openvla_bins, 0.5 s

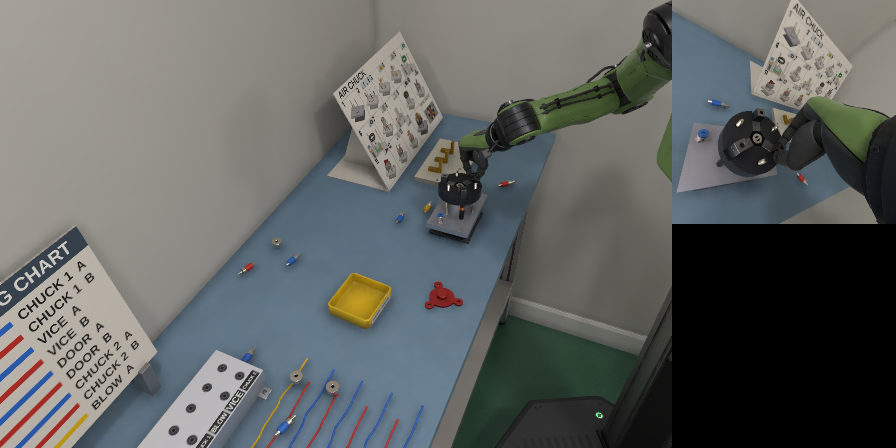R 321 -120 1280, 14 68 72, -51 -58 64, 3, tips 16 33 124, 16 57 126, 7 45 63, -10 43 56. Base. Camera 898, -7 -76 -65

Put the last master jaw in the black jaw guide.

128 128 128 128 128 128 23 127 118 130 127 139 130 128 128 128 128 128 128 128 128 128
